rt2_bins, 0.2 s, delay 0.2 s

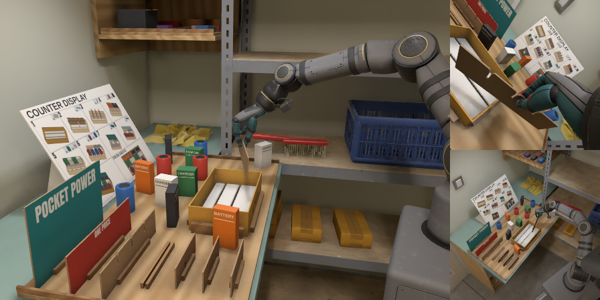R 599 -128 143, 6 4 -100, 88 48 7, 0, tips 13 34 105, 14 45 105, 5 37 56. Base. Camera 158 780 461, 46 -83 -32, -88 -48 1

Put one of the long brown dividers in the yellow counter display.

0 126 131 130 127 128 128 254 128 128 128 128 128 128 128 128 128 118 164 128
